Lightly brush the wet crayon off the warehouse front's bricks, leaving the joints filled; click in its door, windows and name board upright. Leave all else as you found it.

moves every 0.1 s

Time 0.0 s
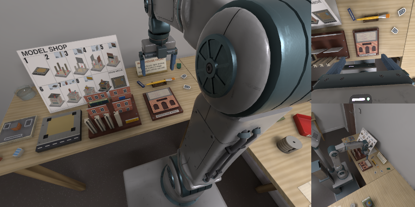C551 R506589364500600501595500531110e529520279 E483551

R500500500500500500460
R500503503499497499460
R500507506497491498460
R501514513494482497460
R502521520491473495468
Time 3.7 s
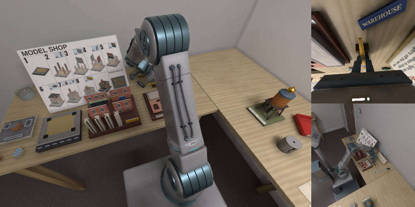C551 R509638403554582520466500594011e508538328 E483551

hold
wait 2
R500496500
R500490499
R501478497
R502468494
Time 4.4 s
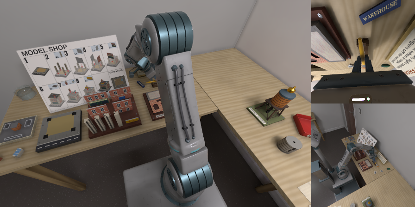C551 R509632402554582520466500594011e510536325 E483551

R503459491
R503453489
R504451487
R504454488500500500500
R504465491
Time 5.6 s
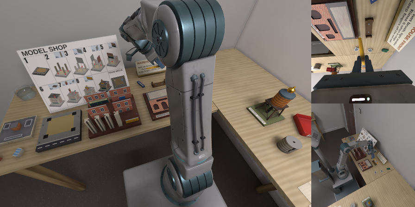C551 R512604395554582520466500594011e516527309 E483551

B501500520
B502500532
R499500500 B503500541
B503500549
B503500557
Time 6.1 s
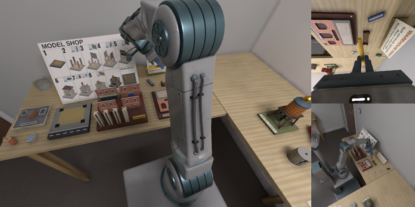C551 R512604395554582520466500594011e516527309 E483551

B503500565
R499499500500499500500 B504500571
B504500576
B504500579
R500500499 B504500582
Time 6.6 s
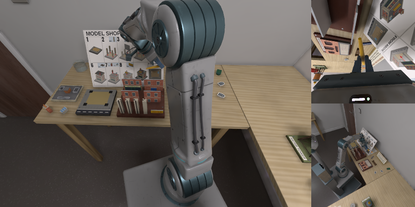C551 R511604395554582520465500594011e516527309 E483551

B505500584
B505500584
B504500582
B504500579
B504500575
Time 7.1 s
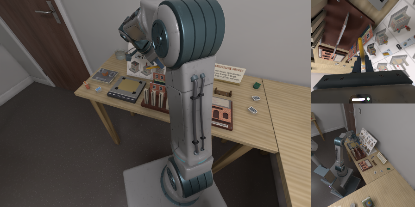C551 R511604395554582520465500594011e516527309 E483551

B504500570
B504500563
B503500555
R501500501 B503500546
B502500537
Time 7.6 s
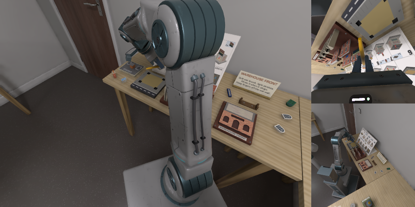C551 R511604395554582520465500594011e516527309 E483551

B502500527
R501500500 B501500516
R502500500500501501500 B501500507
B506500510
R500500500500500500500 B517501524
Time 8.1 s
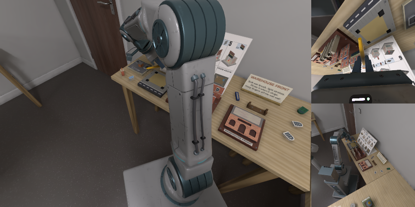C551 R512603395553582520466500594011e516527309 E483551

B530501544
R497501501 B540502558
B546503566
R499500500 B548503570
B546503566
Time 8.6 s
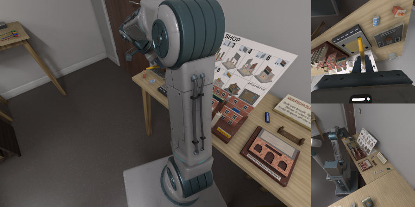C551 R511604395554582520465500594011e514527311 E483551

B540503557
B531502544
B519501525
R502499499
R503499499
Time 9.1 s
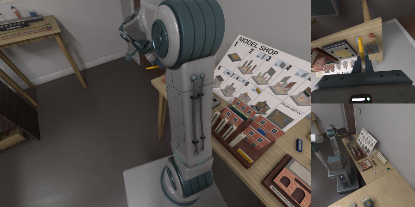C551 R511604395554582520465500594011e517527309 E483551

hold
hold
hold
hold
E496500
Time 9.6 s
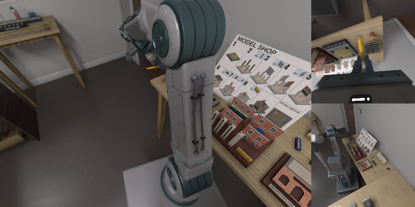C551 R512604395554582520465500594011e517527309 E483551

E479498
E449496
E415493
E384490
E365489
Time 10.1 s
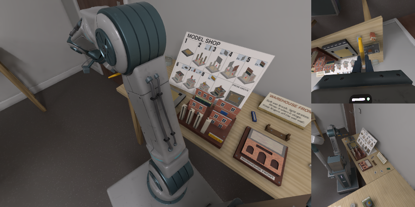C549 R464604390546582535439500580011e494527308 E466549

E358488
E366489
E388491
E421494
hold
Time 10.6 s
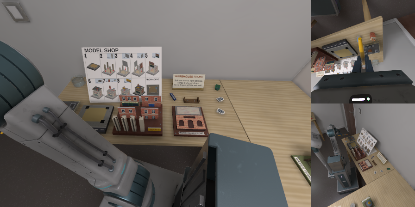C546 R373605327513582556403500523011e447528283 E426546

R500500501
hold
hold
hold
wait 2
R500500507498505501500
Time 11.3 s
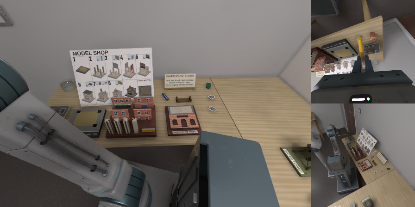C546 R369605322511582556402500519011e445528281 E424546

R500500516495510503500
R499501529490518506500
R498500539487525509500
R496500546485530510500
R495500548484531510500
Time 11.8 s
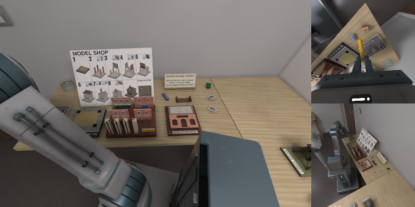C546 R368605338518592534416496554011e438532290 E424546

R494500549485531511500
R494499549488531513500
R493498550491531515500
R492498551493531517500
R491498552494531518500
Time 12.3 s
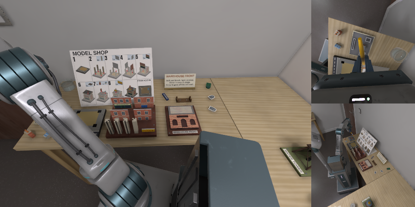C546 R364605364504600506460497592011e432542308 E424546

R490498552495532519500
R490498553497531519500
R491497554499531518500
R491497555503531518500
R491497557506532518500
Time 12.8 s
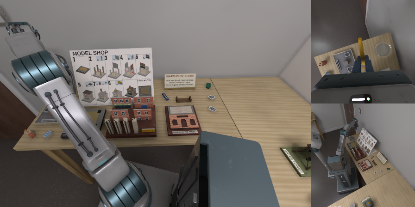C546 R358603396471595510524497597011e432550323 E424546

R492496557508532518500
R493496558509531517500
R494496553509528515500
R495498545507524513500
R496500530505517509500
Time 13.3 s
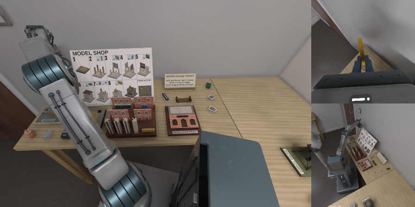C546 R355601423458582540569500572011e431555328 E424546

R497501516503509505500
hold
R500500501501501500500
hold
hold
